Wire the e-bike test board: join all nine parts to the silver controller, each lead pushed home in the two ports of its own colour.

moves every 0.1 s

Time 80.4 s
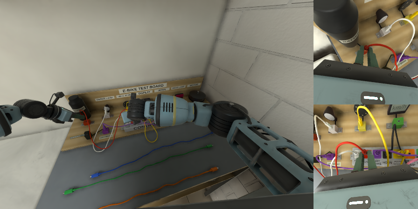C540 R466613354471579554589502545012e557565310 L391614355523580555591501459012e362544253 E496540

R499506501 L501510500
L500502500
L500501499500500500500
hold
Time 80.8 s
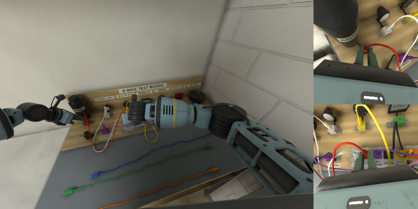C540 R466614354470578555589503545012e558566310 L391616355524580556591501460012e363545253 E496540

hold
hold
R501501499498501502500 L501500500
R502501498497501504500e506500500 L501501500
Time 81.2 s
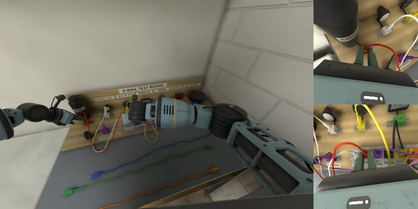C540 R466614354470579554590504544012e558567310 L391616354524580556592501460012e363545253 E496540

R502501499498500503500 L501502500
R501501500 L501503501
R500504500 L500504500
R500505500 L500504500
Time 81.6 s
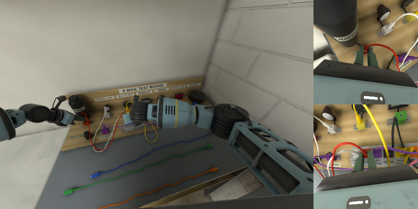C540 R467616354468579552589508544012e560567310 L392618355524580556592501460012e363545254 E496540

R500506500 L500506500
R500507500499500500500 L500507500
R500509499 L500509499499500500500
R501512499 L499512499
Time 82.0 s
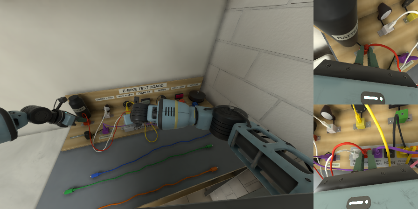C540 R467617354467578553589508544012e559568310 L392620355524579556592501460012e363546255 E496540

R501514499498500499500 L499514499
R501514499 L500514499
R501513499
L499513499497500501500
hold
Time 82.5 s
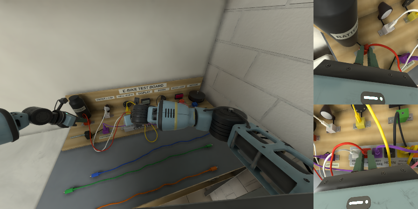C540 R466618355466577554589508544012e559570310 L391621356524579557592501460012e363547256 E496540

hold
R500508499497500498500 L500508499
R500504499498500498500 L500504500498500500500
R500502499 L500502500
R500500500 L500500500
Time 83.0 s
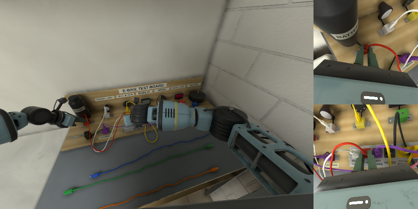C540 R467618354467578553589507544012e559569310 L392620355524579556592501460012e363547254 E496540

hold
hold
R500501499500500500510 L500501500500500500510
R500501499500500500509 L500501500500500500509
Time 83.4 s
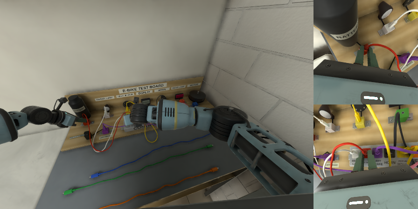C540 R467618354468579553589507544019e559569310 L392621355524579556592501460013e363547254 E496540

hold
R500500500 L500499500
R500491499499499499500 L501490499499501501500
R500479497498498497500e498483503 L501477497498502503500
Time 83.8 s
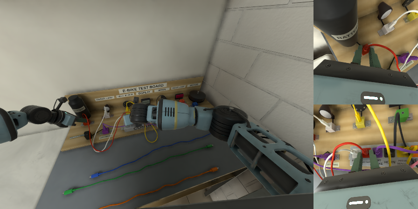C540 R467616353468579552589507545021e559568310 L392619354524580555591501459021e363546254 E496540

R500467495498497495500e497475504 L502464496497502504500
R500462493497495494500e496473504 L502458494495502505500
R507464489496493491500e499472504 L504458488493504507500
R515467486495492488500 L507461483492505509500
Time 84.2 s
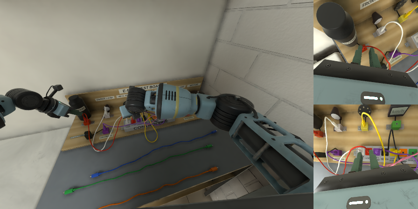C540 R468601351472584546586500551021e558557312 L393601352519585549589505455021e362539252 E496540

R523478483494491486500 L510471477491506510500
R528488482494490486500 L511482473490506511500e502484499
R531496482494490486500 L511490472490506512500
R533500482494490486503 L511494471490506511503
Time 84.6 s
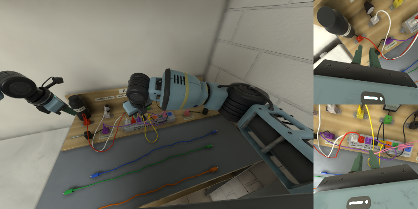C540 R479594343485592536576488563021e563549313 L397591341508593535583513446021e363533250 E496540

R534503483494490485500 L511498471490506511500
R534505484494490485500e514491499 L511501471490507511500
R534506485494490485500 L511504472490506511500
R535506487494490485500 L512505473490506511500
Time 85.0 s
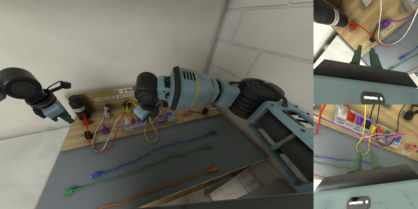C540 R494595336501596527562479576024e570545312 L402591328495598521575517437024e364530251 E496540

R534507488494490486500 L512507473489506511500
R534508490494490486500 L512508473490506511500e509489512
R535509491494490485500 L512509473490506511500
R535509491494490485500e511494498 L512510473490506511500
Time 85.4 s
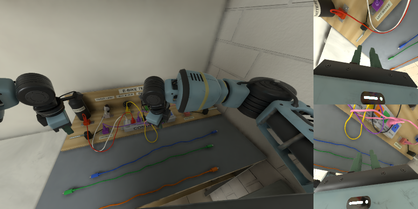C540 R510598330519596519544474586024e575544312 L407594316480598507566519427024e367525256 E496540

R535508492494490485500e510485497 L512511474490506511500
R535509493494490485500e508478496 L512512474490506511500
R535510494494490486500e507481497 L512514475490506511500
R535509495494490486503e507488497 L512514475490506511503
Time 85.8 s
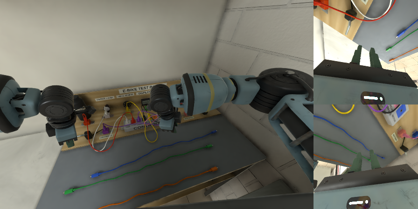C540 R525602328537592516524475594024e580537310 L413599305464593496555518419024e373523265 E496540

R535511495494490485500e506488497 L511515474489506511500
R535509495494490485500e504488497 L512513475490506510500
R535511494494491486500e505495498 L511516474490506510500
R535512494494490486500e507502499 L510516475490506511500
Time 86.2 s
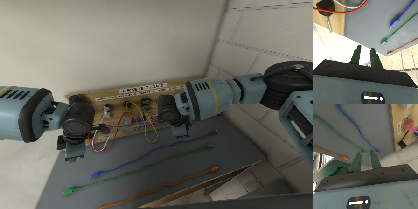C540 R541607325554583514504481598027e582533309 L418605294448584486545513412027e383523276 E496540

R534512494494490486500 L511517476490506511500
R533514494494490486500 L510518475490506511500
R530514494495491487500 L508518476491506510500
R527515493495492487500 L505518479492505509500
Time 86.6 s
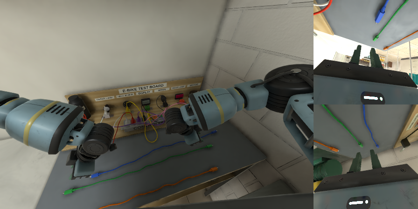C540 R555612322568572517486490599027e585536309 L422612283433572480534506406027e395528288 E496540

R520518493496493489500 L502520482493504507500
R514520493497494491500 L499521485494504506500
R510519494497495493500 L497519489495503505500
R507515495498496495500 L497515492497502504500
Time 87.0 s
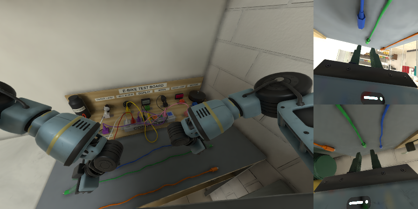C540 R562619320575563519477498597027e583542310 L422620277426564479529501404027e403537294 E496540

R504508497 L499509496
R501503498
hold
hold
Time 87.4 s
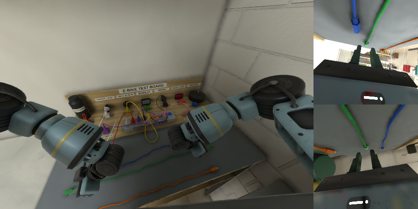C540 R563623319577561521474499597027e583543310 L422623276424561479527500404027e405540295 E496540

R505502503499500500496 L494501498499499500496
R512503505e508496498 L488502496
R514504505500500501500 L485503496
R513505504500500501500 L486504497
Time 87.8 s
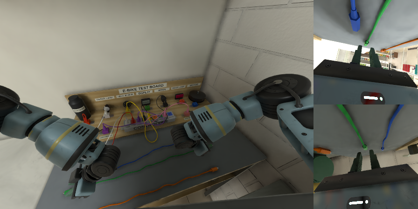C540 R567624320576561520474500597023e586542310 L418624274424561477528499404023e401540293 E496540

R509508503 L491507497
R505510502 L496510499
R502510501 L498510500
R501507500 L499507500
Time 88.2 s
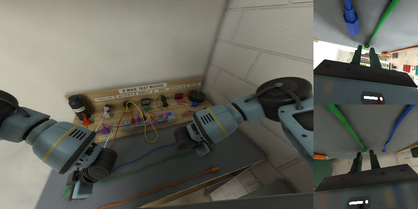C540 R570628321576562520474500597023e587544309 L415628273424561477528499404023e399542292 E496540

R500504499 L500504500
L501501500500500499500
hold
R500500500500500500477 L500500500500500500477
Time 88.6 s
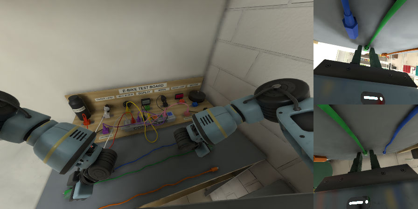C540 R570629321576562520474500597023e587545309 L415628273425562477528499404023e399543293 E496540

hold
hold
hold
hold
hold
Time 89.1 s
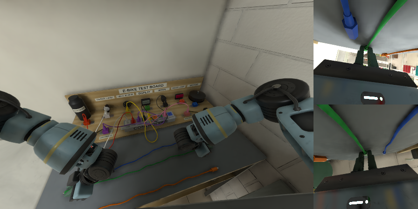C540 R570629321576562520474500597012e587545309 L415629273424561477528499404012e399543293 E496540

R499490500501502503500 L501490500502499497500
R498479500502504507500 L501479501504498494500
R497469501504506510500 L502470503505497491500e479468482
R495466502505508511500 L504466505506497490500
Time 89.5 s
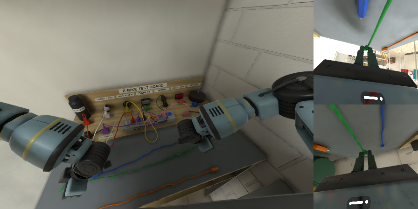C540 R569619321570569518481493598012e593539307 L416619274432570479531502405012e393534288 E496540

R491466506505509513500 L508465515507497489500
R487469511505509514500e515479489 L512469525507497488500
R484473515506509514500 L515472533507496488500
R482476517506509514500 L517475539508496488500
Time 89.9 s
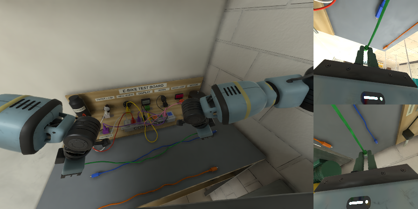C540 R564607326558580516495484599012e600531303 L420607284445582484537506407012e385523278 E496540

R480479519505509514500 L518478542508496488500
R479479520506509514500 L519479545508497488500
R478481520506509514500 L520481546507497488500e503493500
R478483520505509513500 L521483545507497488500e505496503
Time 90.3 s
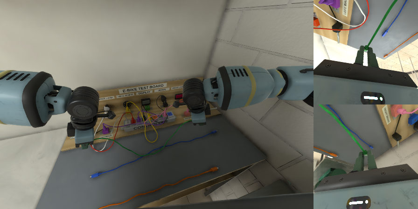C540 R553597335540590516516476596012e601527301 L430597306464593492544509411012e385519276 E496540

R478486519505509513500 L522485546508496488500e507497505
R477486519506509514500 L523486547508496487500
R476491518506509515500 L524489547508497487500
R476492518506509514500 L525490546508497488500
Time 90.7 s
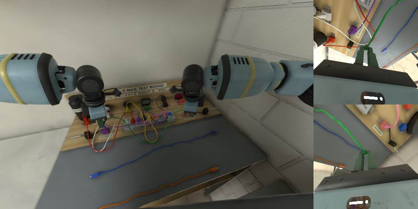C540 R543592343523595519534474590012e600527302 L440591326482598502551510414012e388519279 E496540

R475494517506509514500e496500502 L527492546508496488500
R475496516506509514500 L528494545508496487500
R475498516506509515500 L529496545508496487500e516508514
R475500515506509515500 L530498545508496487500e519508515
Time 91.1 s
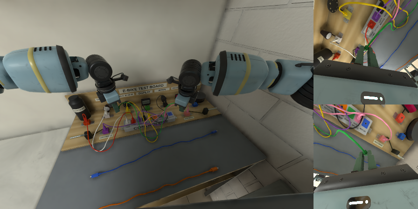C540 R532590350505596526552475582012e598529303 L452588347501599512558510419012e395522286 E496540

R475502514506509514500 L530499544508497487500e519510515
R474503514506509514500 L531501544508497487500
R474505513506508514500 L531504543508496488500
R474506513506508515500 L531505543508496488500
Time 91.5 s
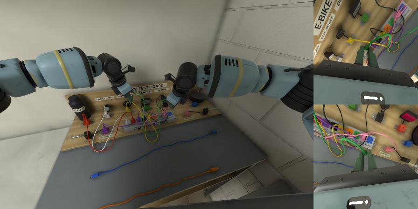C540 R521592356489593535567481572012e596533305 L465589366518595524564508423012e404528293 E496540

R475508513506509515500 L531508542508496487500
R476509513506509514500 L530513540508496487500e524522513
R478512512506509514500 L527520537508496488500e523524511
R480515511505509514500 L524526533508496488500e521529509
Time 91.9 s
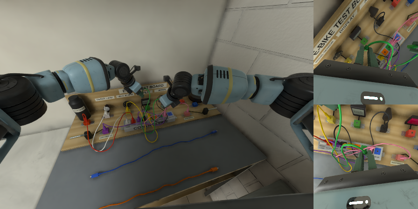C540 R511597362475586545580492560012e594539307 L478595383533587537569504428012e415538299 E496540

R486517508504507511500 L517534523506497490500e513531506
R493517506504505508500e500513501 L510537513505498493500e506528502
R497517503503503505500 L505537505503498495500e502525501
R498512503502502504500 L503528503503499496500e500519499
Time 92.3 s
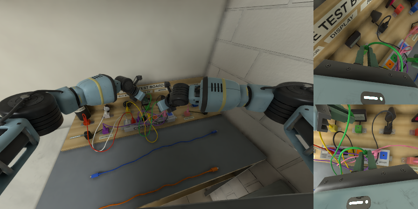C540 R507604364469580551584498554012e594546307 L481610389540580543572501430012e419550300 E496540

R499511502501502503500 L502524501502499497500e500515499
R500509501501502503500 L501519500501499498500
R500504501 L501510500
R500501500
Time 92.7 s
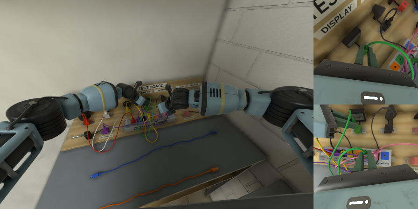C540 R507607365468579553586500552012e594549307 L482616389542579545572501431012e419555300 E496540

L500500500
hold
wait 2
R497504505
R494508510
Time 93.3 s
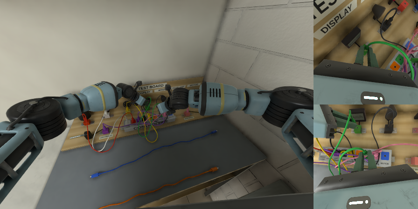C540 R507607366468579553585500552012e593549307 L482616389542579545572501431012e419555300 E496540

R494511509
R496511507
R498512503
R500511500
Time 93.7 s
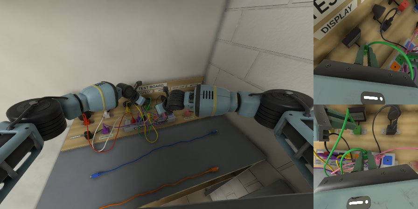C540 R505613368468579553585500552012e590552308 L482616389542579545572501431012e419555300 E496540

R503507496
R505503492
R507501489
R507500488
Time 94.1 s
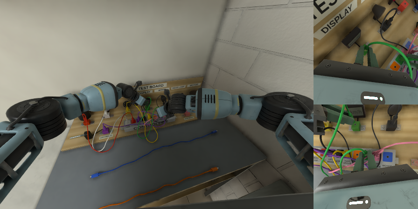C540 R507614365468578553585500552012e593554307 L482616389542579545572501431012e419555300 E496540

R503499495
R499498503e496494502
R497497505e495494502
R498498504
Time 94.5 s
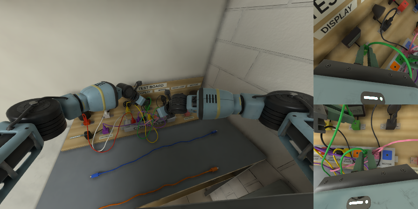C540 R507614365468579553585500552012e593552307 L482616389542579545572501431012e419555300 E496540

hold
R500501500
hold
hold
hold
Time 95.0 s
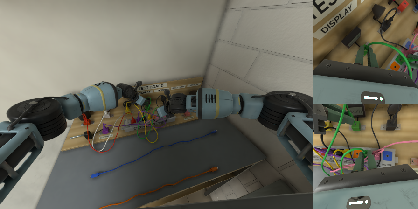C540 R506614366468579553585500552012e593553308 L482616389542579545572501431012e419555300 E496540

L500502501
R501501500 L500504501
R501503500 L501505501
R500504500 L501505501
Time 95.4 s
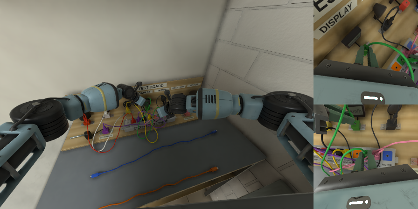C540 R507615366468579553585500552012e593553307 L482618389542579545572501431012e420556300 E496540

R500506499 L500506500
R500507499499500499500 L500507500
R501510499 L499510500
R501513499 L499512500
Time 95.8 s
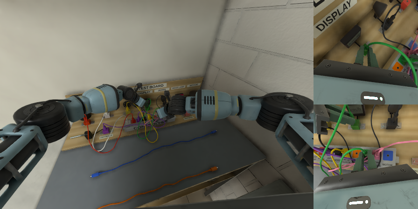C540 R506616366468578553585500552012e592554308 L482620390543578545572501431012e421558301 E496540

R501515499 L499514500
R501517499 L499515500
R501515499497500499500 L499513500
L499513500498499502500
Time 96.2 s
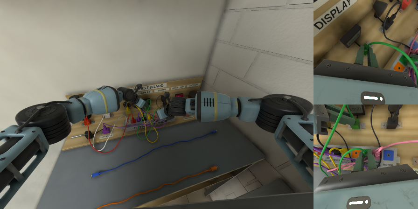C540 R506618367467578554585500552012e592556309 L482621390543578546572501431012e421560301 E496540

hold
hold
R501508500 L499508500
R500503500 L500503500498500501500
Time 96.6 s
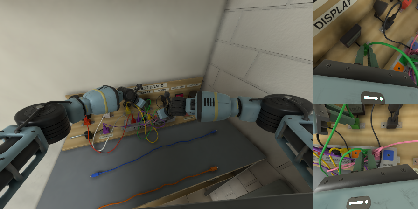C540 R506617366467578553585500552012e592555308 L482621390543578546572501431012e421559300 E496540

R500501500498500499500 L500501500499500501500
R500499500 L500499500
hold
hold
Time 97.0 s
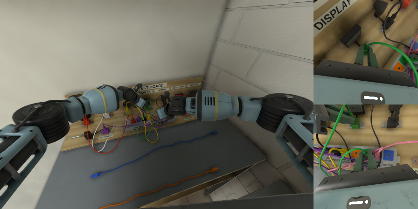C540 R507617365468579552585500552012e592555307 L482620389542579545572501431012e420558300 E496540

hold
R500500500500500500510 L500500500500500500510
R500500500500500500509 L500501500500500500509
hold
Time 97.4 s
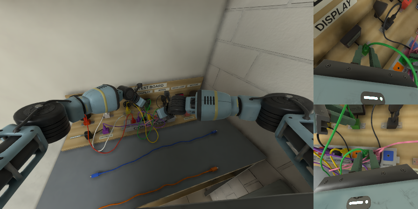C540 R506617366468579552585500552021e592555308 L482620389542579545572501431021e421558300 E496540

R501502499 L500501500
R500492498499499499500 L500490500499500501500
R500480497499498497500 L500477498498500502500
R500469495499497495500e498475502 L500465497497500503500e500473502
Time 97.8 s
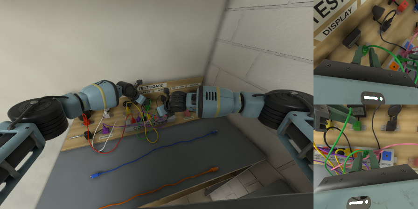C540 R506610365469580551584498554021e592552308 L482613389541580543572501431021e420555300 E496540

R500465492497496494500e497471501 L499460494496500505500
R503464486496495491500e499470499 L496458485493501507500
R508469478495493488500 L491461474491501509500
R513479471495491486500 L485471465490501511500
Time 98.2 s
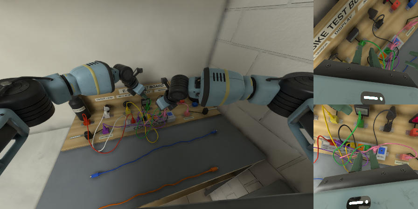C540 R509596357477587544578489562021e592539307 L479595381531589534571502430021e418540300 E496540

R517488467494491486500 L482480458490501512500
R520496465494491485500 L480489453489501512500
R521500465494490485503e505485495 L479495452489501511503e481478489
R521504466494490485500 L478499451489501511500e482480489
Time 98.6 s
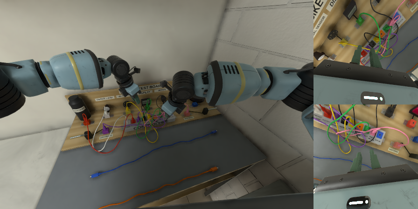C540 R517594342491594534564479574024e595532305 L471590361515597520570503429024e410529295 E496540

R520505467494491485500 L477501449489501512500e483484489
R520507469493491485500 L476504449488501512500e484488489
R519506471494491485500 L475504450489501512500e485489489
R519508472494491485500 L474508450489501512500e486491490
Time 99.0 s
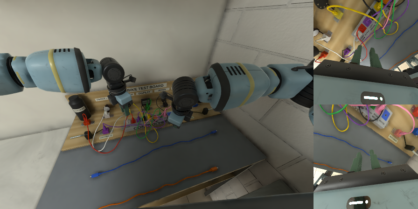C540 R526596329509596525548473584024e595528304 L460591339498600504569504427024e402523290 E496540

R518509474494491485500 L474510450488501512500e487494491
R517508477494491485500 L474510450488501511500e487495491
R517508478494491485500 L473510450489501511500
R517509478494491486500 L473513451489501512500
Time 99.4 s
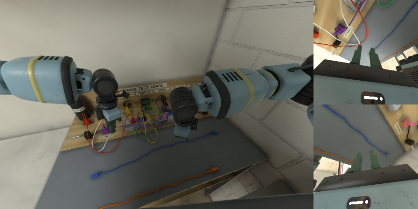C540 R534599318527594520529473592024e593526304 L449595317481597488567504426024e396520285 E496540

R516509479494491486500 L473513452489501511500
R516510481494491486500 L473513452489501511500e490500493
R516510482495491486503 L473514452490501511503e492500494
R516510482495491486500 L474514452490501511500e491503495
